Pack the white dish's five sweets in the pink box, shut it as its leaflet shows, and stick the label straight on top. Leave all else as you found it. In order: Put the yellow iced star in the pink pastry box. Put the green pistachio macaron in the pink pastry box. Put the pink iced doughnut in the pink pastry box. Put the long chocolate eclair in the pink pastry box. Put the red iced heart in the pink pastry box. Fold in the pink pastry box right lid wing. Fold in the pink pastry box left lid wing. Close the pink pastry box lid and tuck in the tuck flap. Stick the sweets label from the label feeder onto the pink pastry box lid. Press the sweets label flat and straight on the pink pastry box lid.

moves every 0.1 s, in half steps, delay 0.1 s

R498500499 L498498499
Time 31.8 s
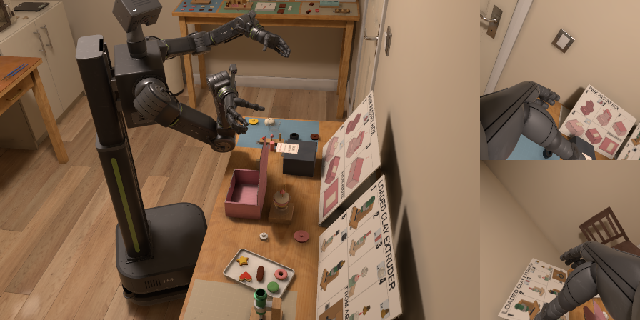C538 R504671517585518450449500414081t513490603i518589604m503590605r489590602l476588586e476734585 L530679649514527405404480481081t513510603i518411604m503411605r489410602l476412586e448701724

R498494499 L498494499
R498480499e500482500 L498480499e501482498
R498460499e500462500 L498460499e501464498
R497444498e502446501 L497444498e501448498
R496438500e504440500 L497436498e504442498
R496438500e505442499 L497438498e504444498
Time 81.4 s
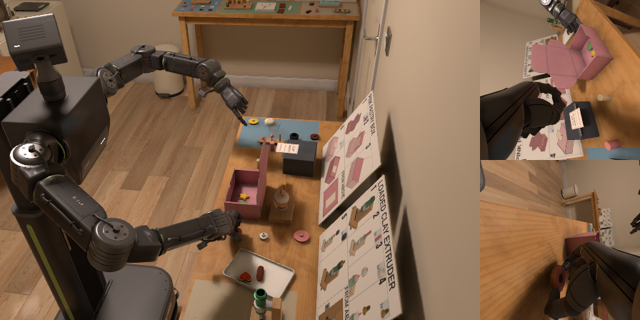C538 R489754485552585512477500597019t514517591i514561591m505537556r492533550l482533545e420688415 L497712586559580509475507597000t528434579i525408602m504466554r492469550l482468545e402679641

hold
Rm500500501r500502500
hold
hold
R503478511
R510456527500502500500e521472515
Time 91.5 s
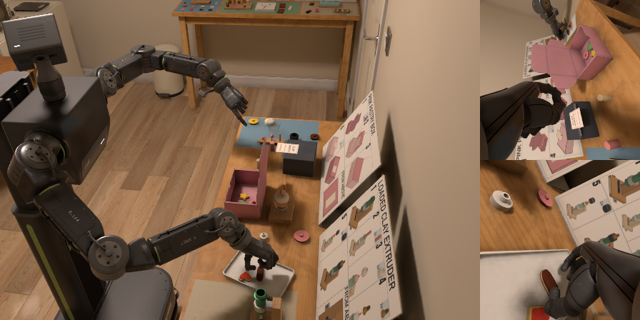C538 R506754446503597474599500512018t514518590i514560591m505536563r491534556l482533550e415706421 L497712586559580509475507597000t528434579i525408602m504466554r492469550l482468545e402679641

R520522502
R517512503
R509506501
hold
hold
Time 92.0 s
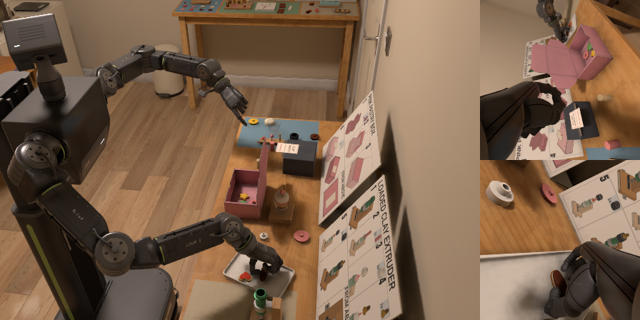C538 R510758446503597474599500512017t514518590i514560591m505536563r491534556l482533550e417707424 L497712586559580509475507597000t528434579i525408602m504466554r492469550l482468545e402679641

Ri500501501
hold
Rt500505500i500496501
hold
Rt501504500
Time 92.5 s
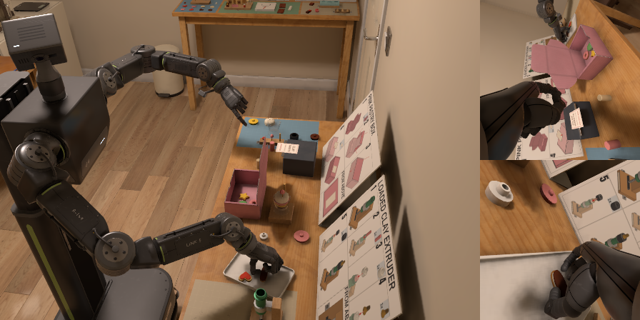C538 R510758446503597474599500512015t514520590i514558591m505536563r491534556l482533550e417707424 L497712586559580509475507597000t528434579i525408602m504466554r492469550l482468545e402679641

Rt501503500i501496501
Ri501496501
Rt500502500i500496500
Rt500502500i500496500
Rt500503500i500496501
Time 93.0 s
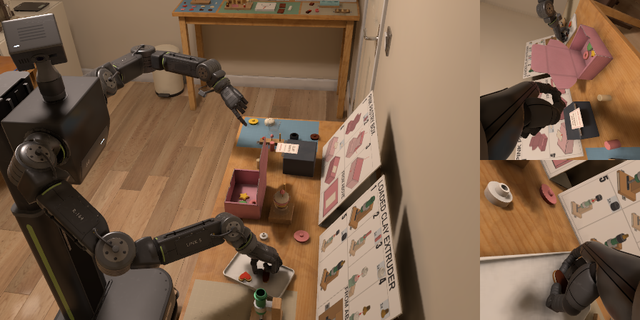C538 R510758446504597474599499512008t515525590i515553591m505536563r491534556l482533550e417707424 L497712586559580509475507597000t528434579i525408602m504466554r492469550l482468545e402679641

Rt500499500i500499500m500500499
Rt500502499i500498499m500500498r500500499l500500499
Rt501505497i501495497m500500497r500500497l500500498
Rm500500497
R497498498t501506498i501494498m500500497l501500498
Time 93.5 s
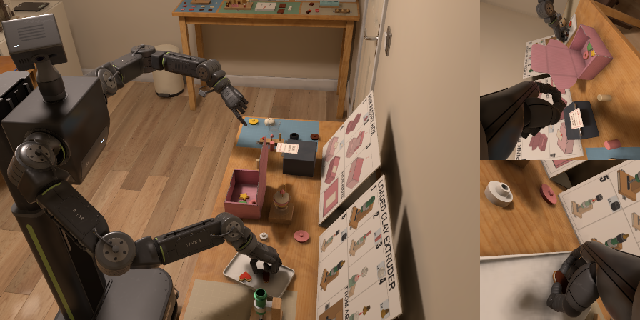C538 R510758446503597474599500512007t514525590i515552590m505536560r491534554l482533549e417707424 L497712586559580509475507597000t528434579i525408602m504466554r492469550l482468545e402679641

R497492498m500500497r500500498l501500498
R497484498r500500498
R497474498t500504498i500497499m500500497r500500498l500500498
R497466498t500502499i500498500r500500498l500500498
R498460499r500501498
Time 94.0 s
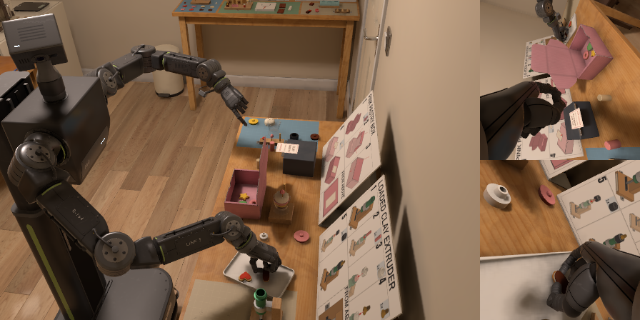C538 R510755446503597474599500512006t515525590i515551591m505537556r492534551l482533546e417706423 L497712586559580509475507597000t528434579i525408602m504466554r492469550l482468545e402679641

R498464499l500501499
hold
R498490499
hold
hold
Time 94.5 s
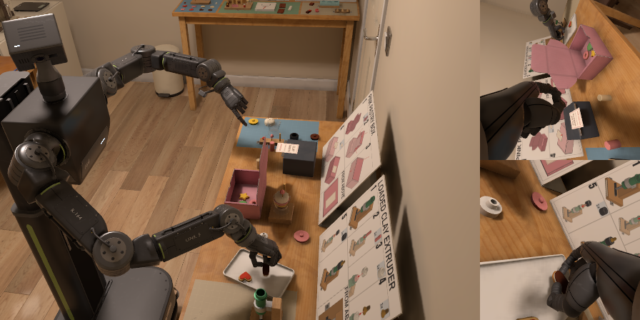C538 R510750446503597474599500512007t514525590i515552592m505537555r492535549l482534545e417704422 L497712586559580509475507597000t528434579i525408602m504466554r492469550l482468545e402679641

hold
R483488518498492499500e497494489
R467476541497482498500
R449462568495470497500
R439452589493460496500t501503499i501497498m500501501
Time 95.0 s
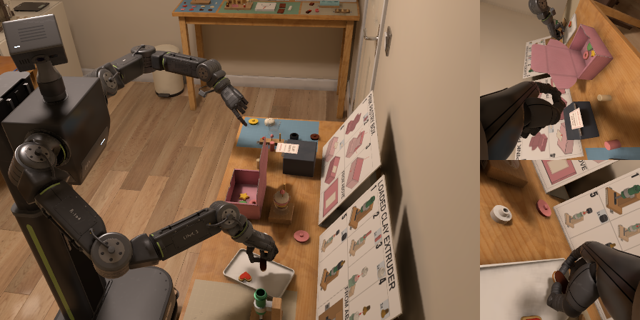C538 R506747452507596473598499520007t514525590i515552592m505537555r492535549l482534545e416703419 L497712586559580509475507597000t528434579i525408602m504466554r492469550l482468545e402680641

R435452604491456495500t501504499i501496498m500501500
R439456613491452495500m500501499r500501499l500500499
R448466618493452496500t500505498i500495498m500500498
R458474624493452496500t500506498m500500498r500501498l500501498
R466482631493452496500i501494498e535496543
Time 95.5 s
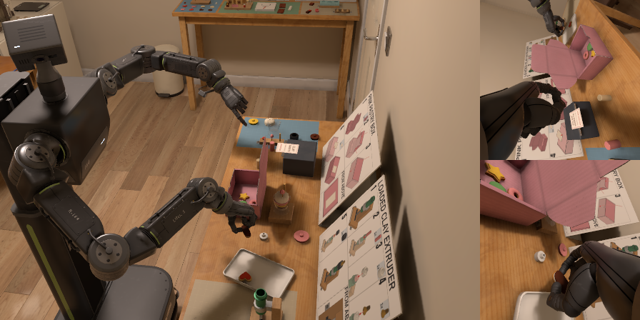C538 R494738476520594471585497552007t515525590i515551591m505537554r492535548l482535544e416703420 L497712586559580509475507597000t528434579i525408602m504466554r492469550l482468545e402680641

R476490634491452495500t501507497
R485498634491452495500t501506498m500500499r500501499
R492504629493454496500i501495498
R503512618495462497500
R514520603496470495500t501507497i501494497
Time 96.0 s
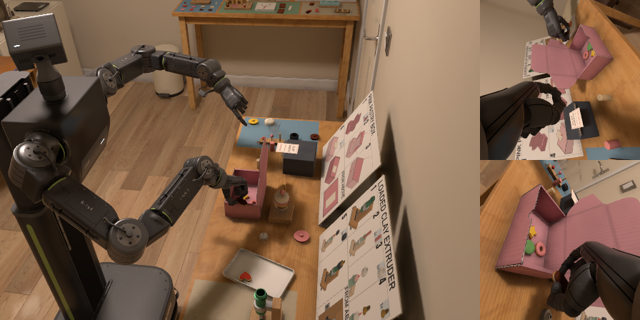C538 R492738505532591474563500578007t515525591i515551591m505537553r492536547l481535543e425703434 L497712586559580509475507597000t528434579i525408602m504466554r492469550l482468545e402679641

R534534596498478496500
R548546593499482497500
R552548581499486497500
R545548566499490497500
R530550540499494497500
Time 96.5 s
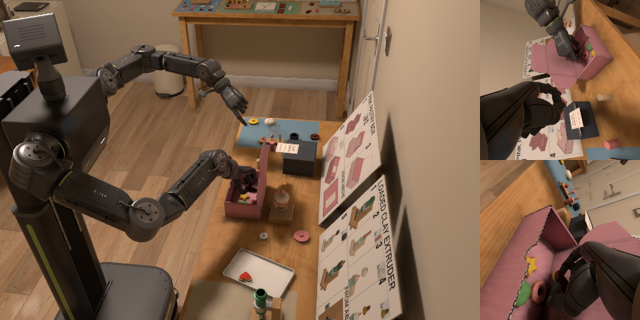C538 R502747524537590477552501586006t515525591i515551591m505537553r492536547l481535543e431704453 L497712586559580509475507597000t528434579i525408602m504466554r492469550l482468545e402679641

R514552520
R504548505
R500540500
R499526497t500506498i501495498
Rt500504499i500497499
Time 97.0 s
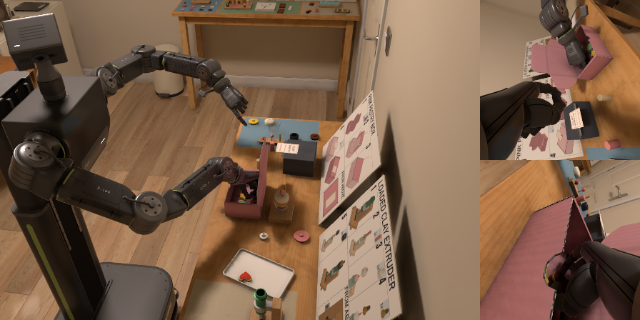C538 R504757527538590477551501586006t515525591i515551591m505537553r492536547l481535543e430707459 L497712586559580509475507597000t528434579i525408602m504466554r492469550l482468545e402679641

Rt500503499m500500502r500499501l501499501
Rr500499502l501499502
Rm500500503
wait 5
Rt500502499i500499499
Rt501500500i500499500
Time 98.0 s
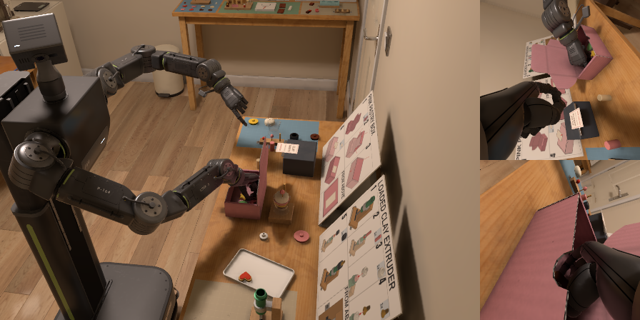C538 R504757527538590477551500586007t515525591i515551591m505537556r492535549l482534545e430708459 L497712586559580509475507597000t528434579i525408602m504466554r492469550l482468545e402679641

Rt500499500i500501500
Rt500498500i500502500
Rt500497500i500503500
Rt499497500
Rt499496500i499506500m500499502r500500502l500500501
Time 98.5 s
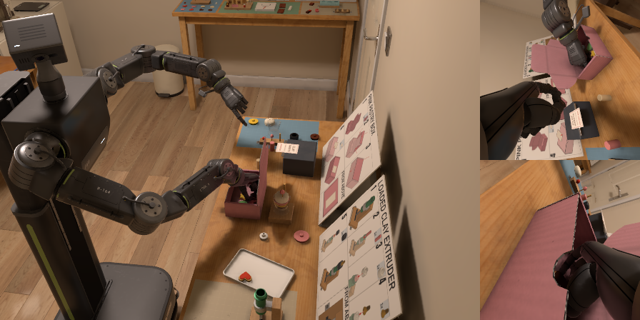C538 R504757527538590477551500586011t515522591i515554592m505537556r492535549l482534545e430708459 L497712586559580509475507597000t528434579i525408602m504466554r492469550l482468545e402679641

Rt499498500m500499504
Rm500500505r500498503
Ri500501500m500500504r500498503l501498503
R498492496r500499504
R498480496e508486493
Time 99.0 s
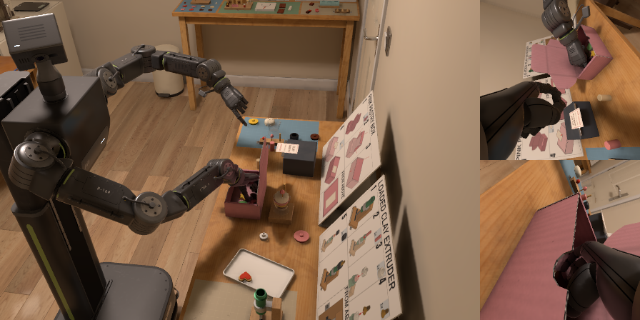C538 R504757527538590477551500586016t514520591i514559592m505537561r492534553l482533547e430707459 L497712586559580509475507597000t528434579i525408602m504466554r492469550l482468545e402679641

R498464496m500500501l500500502
R497450494r500500501
R492444482502502501500
R486444464503506502500l500500501
R479444441506512501500
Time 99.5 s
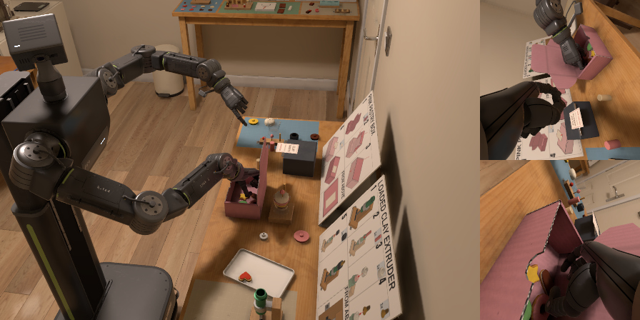C538 R503749525538590478551500586016t514520591i514559592m505537562r492534555l482533549e431704453 L497712586559580509475507597000t528434579i525408602m504466554r492469550l482468545e402679641

R471442418508516502500
R470446409508518502500
R474456413505518503500
R481470429505516503500
R485480445507518504500
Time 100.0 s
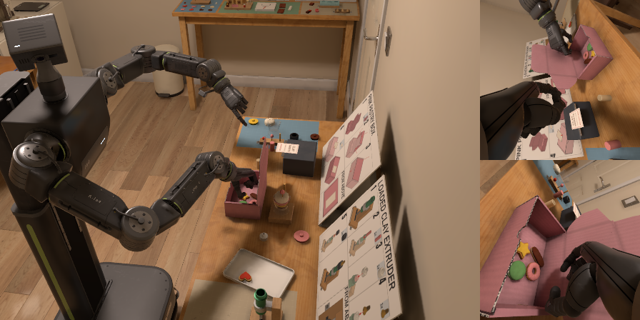C538 R498738509534591478561496579016t514520591i514559592m505537562r492534555l482532550e427703437 L497712586559580509475507597000t528434579i525408602m504466554r492469550l482468545e402679641

R488486449510524503500
R489488443513532505500
R491492432515538506500
R490496425516540505500e473504459
R492496422516542505500
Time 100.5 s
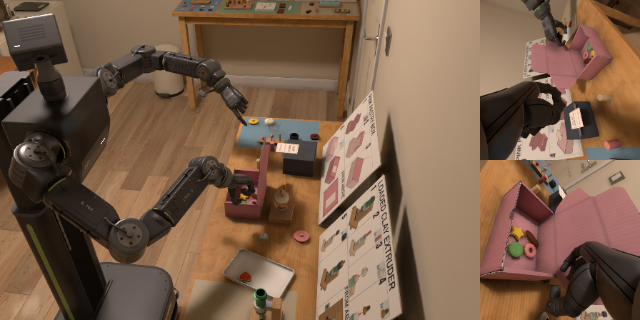C538 R496735496526594480576492564016t514520591i514559592m505537562r492534555l482532550e422704429 L497712586559580509475507597000t528434579i525408602m504466554r492469550l482468545e402679641

R492498419518542506500
R491498421518542506500
R493500420518542506500
R493504420517542507500
R495506421517542507500
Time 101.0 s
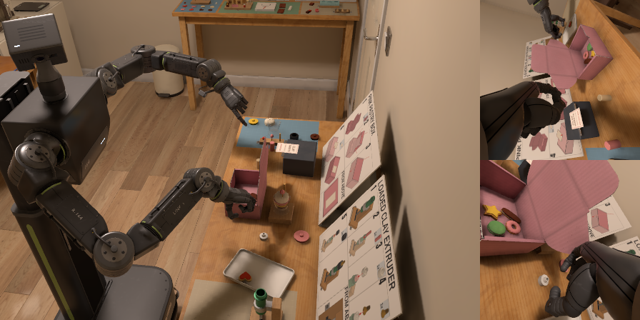C538 R494735479517598486593489536016t514520591i514559592m505537562r492534555l482532550e415706420 L497712586559580509475507597000t528434579i525408602m504466554r492469550l482468545e402679641

R495510421518542506500
R497512422516542505500
R498516423516542505500
R500518424516544505500
R502520425518544506500
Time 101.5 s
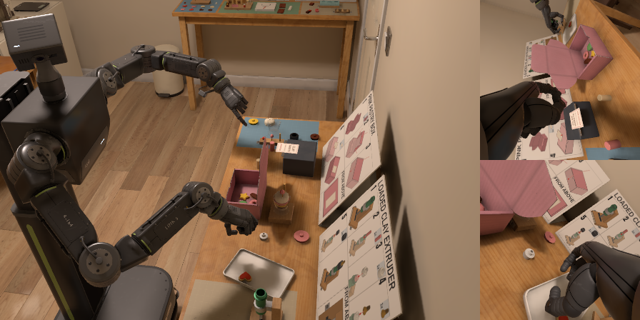C538 R494738463509599495600491504016t514520591i514559592m505537562r492534555l482532550e408707415 L497712586559580509475507597000t528434579i525408602m504466554r492469550l482468545e402679641

R504524426518542506500
R504526429518542506500e485502489
R504528429516540505500
R503526439513536505500
R502522453510528503500
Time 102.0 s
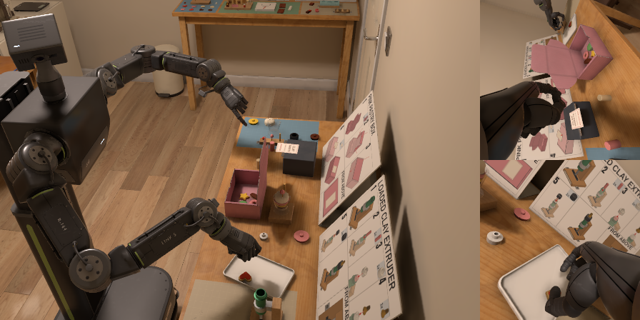C538 R495744448505600506596497472016t514520591i514559592m505537562r492534555l482532550e404709413 L497712586559580509475507597000t528434579i525408602m504466554r492469550l482468545e402679641

R502514469506518501500
R500508484
R500502493502504501500
hold
R498498499
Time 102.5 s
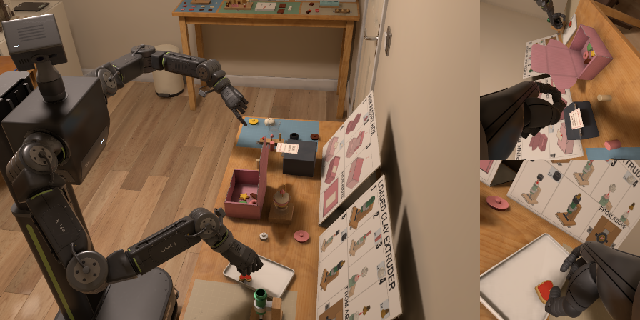C538 R495747442504599510592500461016t514520591i514559592m505537562r492534555l482532550e404709413 L497712586559580509475507597000t528434579i525408602m504466554r492469550l482468545e402679641

hold
Rt500497500i500503500
Rt499492500i499508500
Rt498491500i499509500
hold
Rt500497500
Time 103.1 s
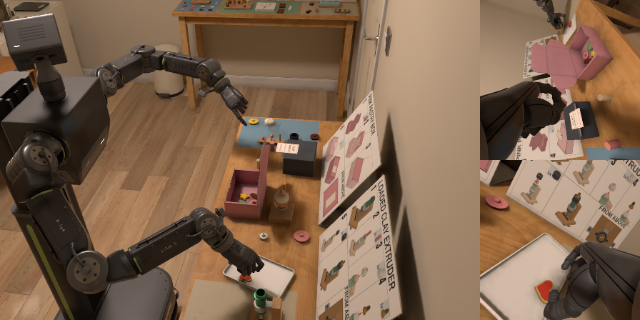C538 R495746442504599510592500461027t513512591i513567592m505537562r492534555l482532550e404709413 L497712586559580509475507597000t528434579i525408602m504466554r492469550l482468545e402679641

hold
R498502499
R497518498498506499500
R496534500498514499500
R496544500500516500500
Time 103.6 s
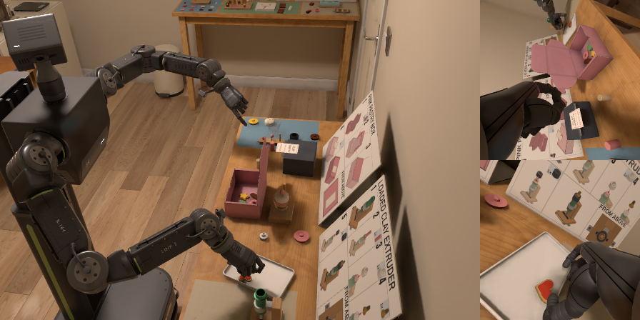C538 R495749442504600509591500458029t513511591i513568592m505537562r492534555l482532550e404710414 L497712586559580509475507597000t528434579i525408602m504466554r492469550l482468545e402679641

R497544501500514500500
R498542499
R498536499
R498524499
hold
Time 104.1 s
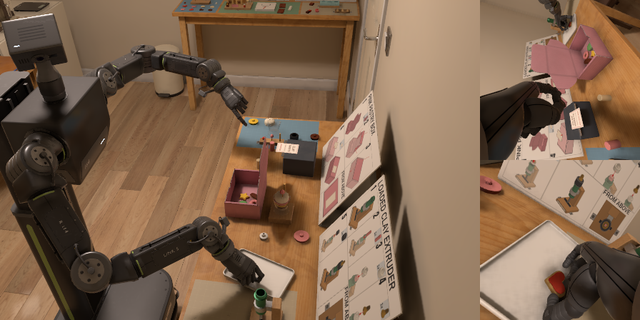C538 R495758442505600509588500453029t513511591i513568592m505537562r492534555l482532550e403714416 L497712586559580509475507597000t528434579i525408602m504466554r492469550l482468545e402679641

hold
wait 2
Rt500506500i500495500
hold
Rt501506500i501495500
Ri501495500
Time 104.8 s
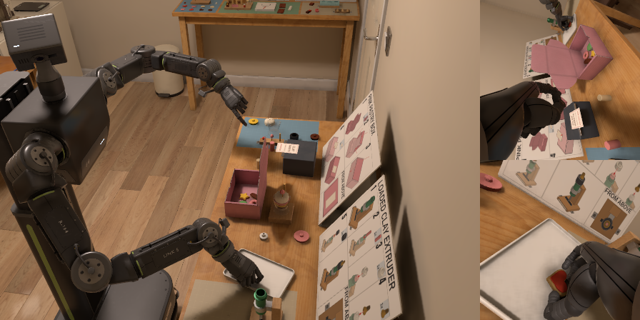C538 R495758442505600509588500453022t513516591i513564592m505537562r492534555l482532550e403714417 L497712586559580509475507597000t528434579i525408602m504466554r492469550l482468545e402679641

Ri501495500
Ri500495500
Rt500498500i500499500
Rt499501499i500497498m500500498r500500499l500501499
Rt500505499i501495498m500500497r500500497l500500498
Rl501500498
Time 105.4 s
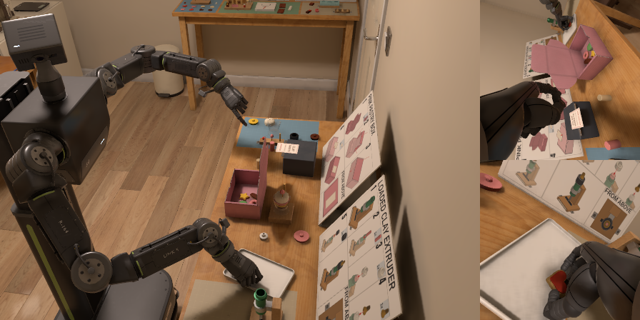C538 R495758442505600509588500453020t514516590i514560591m505537561r492534555l482533550e403714417 L497712586559580509475507597000t528434579i525408602m504466554r492469550l482468545e402679641

R498496499t501507499i501493499m500500497l501500498
R498490499m500500497r500500498l501500498
R498482499t501507498i501493498r500500498l500500498
R498474499m500500497r500500498l500500498
R498466499r500500498l500500498
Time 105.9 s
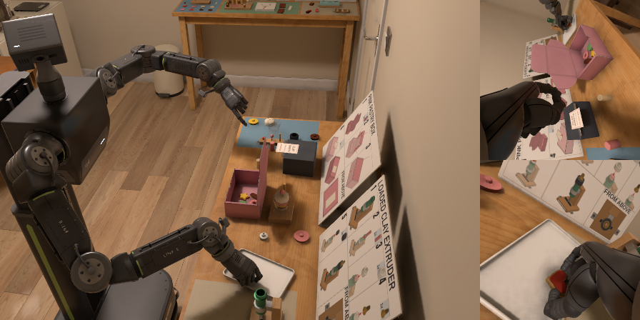C538 R495756442505600509588500453019t514517591i514559592m505537557r492534551l483533546e403713416 L497712586559580509475507597000t528434579i525408602m504466554r492469550l482468545e402679641

R497460501
R497464501m500500498r500500498l500501498
R498478499
hold
Rt500506498m500501499r499501499l500501499
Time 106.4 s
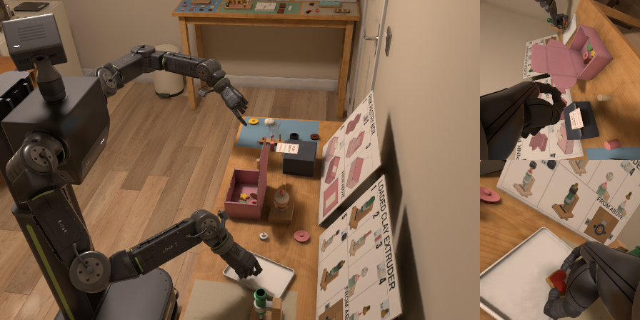C538 R495750442505600509588500453019t514517591i514559592m505537554r492533549l482534544e404712415 L497712586559580509475507597000t528434579i525408602m504466554r492469550l482468545e402679641

hold
hold
R492494521501496498500
R488488544501492498500r500501499e509500505
R483482578500486500500e516498512
R479476601500482500500e530486513
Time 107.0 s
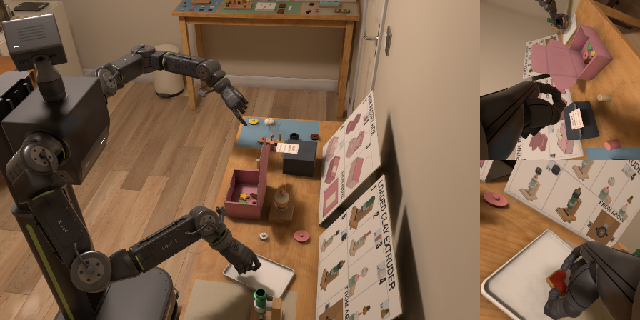C538 R494748449505599509590499456019t514517591i514559591m505538553r491535547l482535543e405712416 L497712586559580509475507597000t528434579i525408602m504466554r492469550l482468545e402680641

R476472618500480500500e541470512
R473470623500478500500e551456511
R471470626500476500500e557448517
R470470628499476502500e564442525
R472470627501476503500e568438537
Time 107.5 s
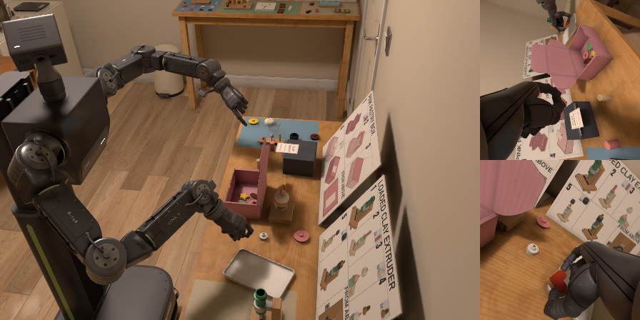C538 R488743476504600509596499472019t514517591i514559591m505538553r491535547l482535543e415703419 L497712586559580509475507597000t528434579i525408602m504466554r492469550l482468545e402679641

R479472629501476503500e571434548
R488474629502476501500e573430561
R498478631500476500500e574426575
R513482630500476500500e572420590
R526486626500476500500e564426602
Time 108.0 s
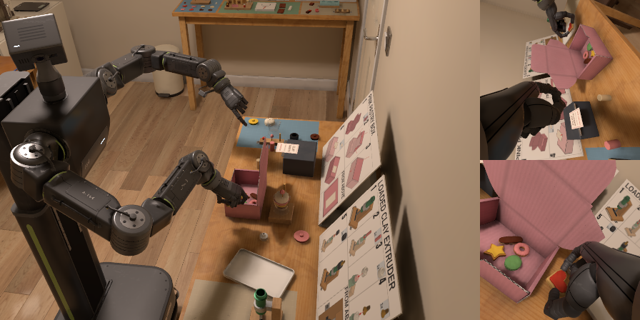C538 R487738504502600509599499489019t514517591i514559591m505538553r491535547l482535543e431688433 L497712586559580509475507597000t528434579i525408602m504466554r492469550l482468545e402679641

R539490624500476500500e550448610
R546492619500476500500e536476613
R548498609500478500500e521500607
R543502594501480498500e511514597
R532516572501484498500e502524577
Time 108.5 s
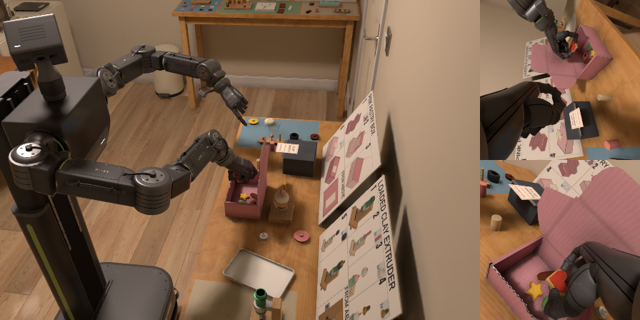C538 R496737529499600508600501506019t514517591i514559591m505538553r491535547l482535543e439682456 L497712586559580509475507597000t528434579i525408602m504466554r492469550l482468545e402679641

R521532547501486498500e494538554
R511554525503486499500e489554535
R506572510503486499500
R501580503
R499576497
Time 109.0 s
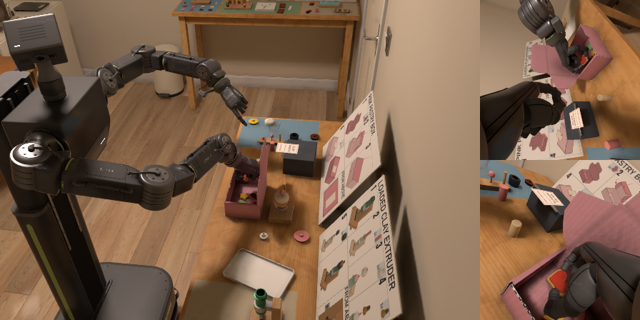C538 R499749536498600508599501516019t514517591i514559591m505538553r491535547l482535543e437692465 L497712586559580509475507597000t528434579i525408602m504466554r492469550l482468545e402679641

R498560496
R498544496
R497526498
hold
hold
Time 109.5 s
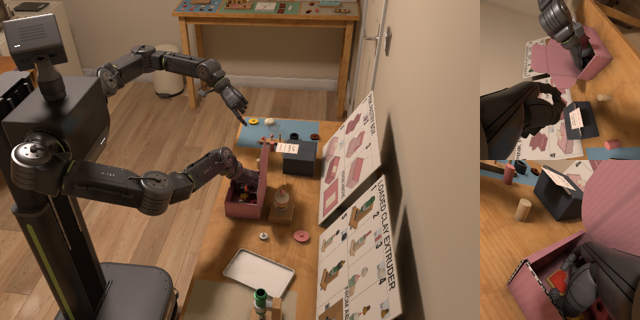C538 R499758536498600508599500517019t514517591i514559591m505538553r491535547l482535543e435697467 L497712586559580509475507597000t528434579i525408602m504466554r492469550l482468545e402679641

hold
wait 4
Rt500504498i501496499r500501500
Rt500501500i500499500r500501500
Rt500499500i500501500r500499500
Rt500498500i500501500r500499500
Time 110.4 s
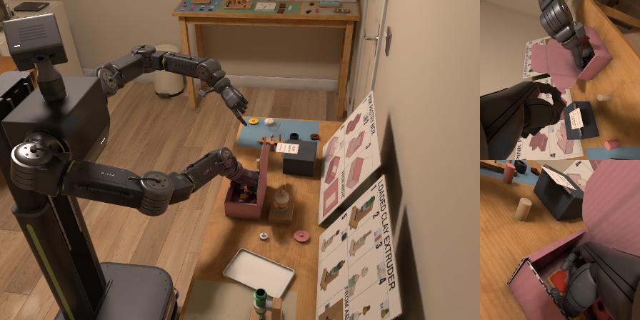C538 R499758536498600508599500517019t514517591i514560592m505538553r492536547l482535543e435697467 L497712586559580509475507597000t528434579i525408602m504466554r492469550l482468545e402679641

Rt500497500i500502500
Rt500497500i500502500
Rt499495500i499505500m500499503r500500502l500500501
Rt498496500m500499506r500499503l500499503
Rm500499506r500499506
Rm500500505l500499504
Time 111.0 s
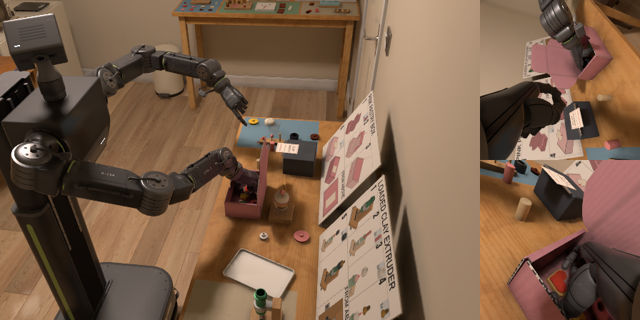C538 R499758536498600508599500517027t513511591i513566592m505537557r492534550l482534545e435697467 L497712586559580509475507597000t528434579i525408602m504466554r492469550l482468545e402679641

R497494498t500500499m500500504l500499503
R497482498r500500502l500499503 L499498495
R498466496t501501500r500500502l501499502 L496498491
R497448494l501500501 L497498485502502501500
R496434484498498499500l500500501 L498498480
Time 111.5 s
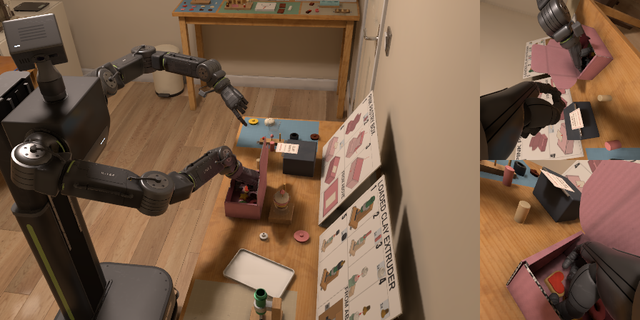C538 R499755536498600508599500517027t513512591i513566592m505536562r492534555l482532549e436695465 L497712585559580509475507597000t528434579i525408602m504466554r492469550l482468545e403680640

R491426464498496499500 L497498473502502501500
R485422445498496499500l500500501 L497498468501504503500
R482414427497494498500 L497496461502504504500
R478404418497494498500 L497498457502504504500
R475400412497494498500 L497498450502504504500
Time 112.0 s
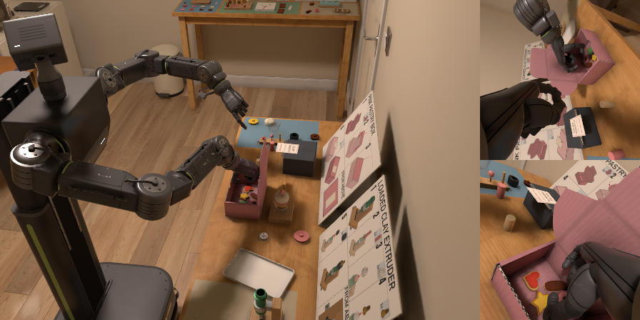C538 R497739526500600507598499519027t513512591i513566592m505536562r492534555l482532550e437687450 L497712579557582509477506597000t528434579i525408602m504466554r492469550l482468545e407685638

R476398410497494498500e486444409 L496500447502506504500
R476400410497492498500e481442413 L497504445502506504500
R478408414497492498500 L497508445502506504500
R479426421 L497512445502506504500
R482446436496494500500 L497516445504506505500
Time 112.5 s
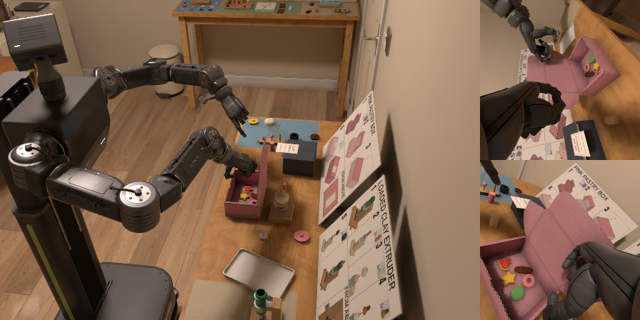C538 R493718507502600505597496524027t513512591i513566592m505536562r492534555l482532550e432676431 L496713568555583508481503598000t528434579i525408602m504466554r492469550l482468545e414692632

R487468455495490497500 L498520448504506505500
R489482471490484494500 L497524450502506504500
R492488474487476490500 L498526452502506504500
R490490473485470487500 L498528452502506504500
R489492468481464485500 L498530452502506504500
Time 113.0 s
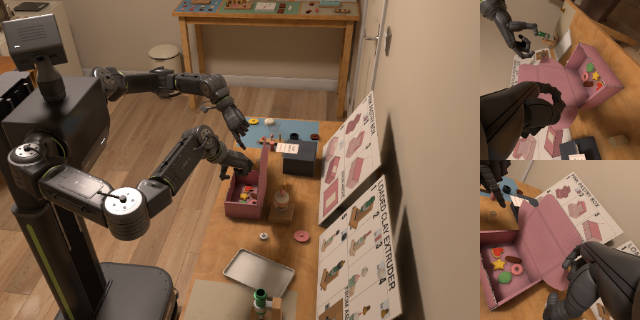C538 R491712499507600499593494535027t513512591i513566592m505536562r492534555l482532550e429674423 L497719557552585508485500599000t528434579i525408602m504466554r492469550l482468545e421698626

R486496464480462484500 L496528451502506504500
R485498461480462484500 L497528454502506504500
R485498461480462484500 L497528454502506504500
R487498462480462484500e471488462 L497530454504506505500
R487500462480462484500e472484465 L497528457502506504500
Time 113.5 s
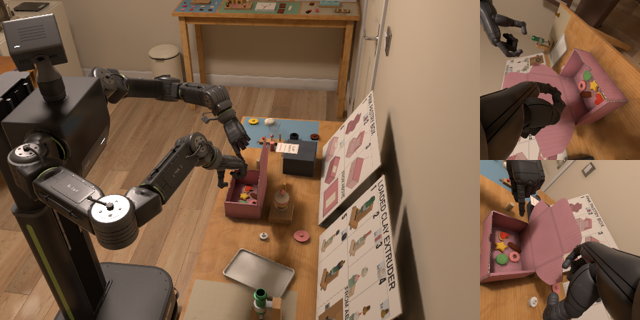C538 R489711491521597488579490561027t513512591i513566592m505536562r492534555l482532550e423672415 L496725547550586507490498599000t528434579i525408602m504466554r492469550l482468545e425703619

R485500461481462485500e466490462 L497524461502506504500
R484500463482462483500e467490465 L497520466
R484500463482462483500e466496467 L498516471501504503500
R488500465481466485500e470496471 L498516476501502503500
R489500471484472488500e475496476 L499510481501502503500
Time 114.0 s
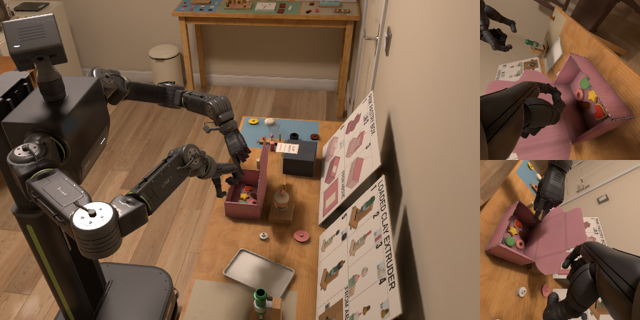C538 R486711482538591483557492582027t513512591i513566592m505536562r492534555l482532550e416670407 L496731539548588507494496600000t528434579i525408602m504466554r492469550l482468545e429706613

R491500479489480491500 L498508487
hold
hold
hold
L498500499
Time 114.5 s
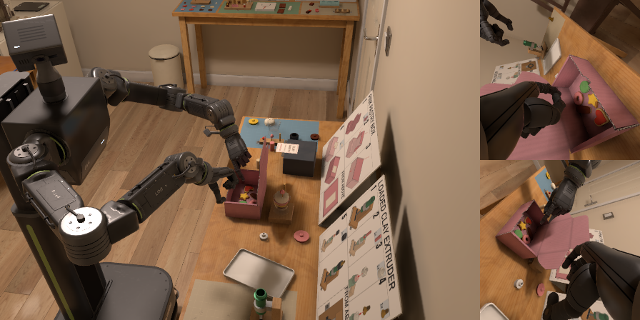C538 R486711479544588482547495588027t513512591i513566592m505536562r492534555l482532550e413670405 L496732537547588507494496600000t528434579i525408602m504466554r492469550l482468545e429707612

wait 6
Rt501501500i500501500m500500501
Rt518511503i500512504m499500510r500499503
Rt537528499i502530504m498517534r499504523l500499507
Rt543545488i504542497m498558541r495535544l495513531
Rt527555475i506540486m499586516r494573534l487547535
